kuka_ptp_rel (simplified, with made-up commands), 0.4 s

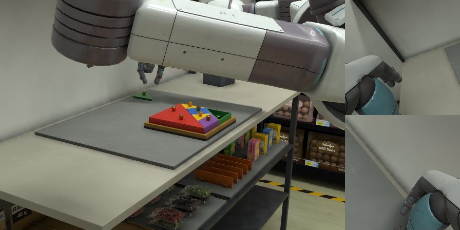R joints -22 95 38 75 111 -45 -23, 672 -777 113, 0 2 -100, 100 8 0, 12, tips 22 35 154, 23 81 155, 9 54 93. L joints 128 27 -79 122 70 -101 91, 597 -63 325, 0 0 -100, -100 0 0, 119, tips 22 14 152, 30 -130 154, 6 -130 154. Torso joints 444. Camera 280 1070 549, 15 -94 -30, -99 -17 2

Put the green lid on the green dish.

R: PTP_REL {A1 -11.88, A2 8.21, A3 0.59, A4 -12.66, A5 6.57, A6 7.61, A7 7.26}
R: GRIP(12.4)
L: PTP_REL {A1 0.05, A2 -0.02, A3 0.04, A4 0.04, A5 0.04, A6 -0.05, A7 0.04}
